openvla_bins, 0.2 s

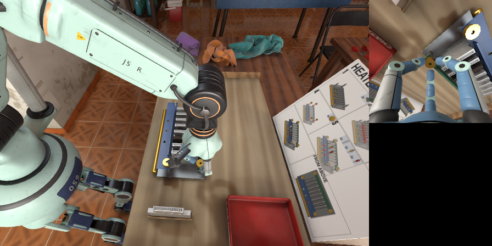R 45 107 514, 4 63 77, -26 -74 62, 26, tips 0 -21 146, 18 10 147, -18 11 146. Base. Camera 566, -3 -63 -77

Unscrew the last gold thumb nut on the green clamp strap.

128 130 130 129 158 164 47 128 128 128 128 128 128 128 128 128 128 128 128
